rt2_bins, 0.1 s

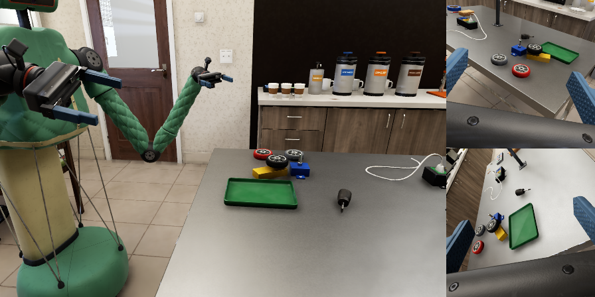R 752 -418 315, 92 30 -26, 18 -89 -42, 110. L 723 372 249, 77 -63 -7, -63 -76 -12, 110. Camera 1147 -857 419, -30 89 -36, 95 31 0

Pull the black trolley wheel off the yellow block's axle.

0 139 142 121 126 140 125 0 128 128 128 128 128 128 0
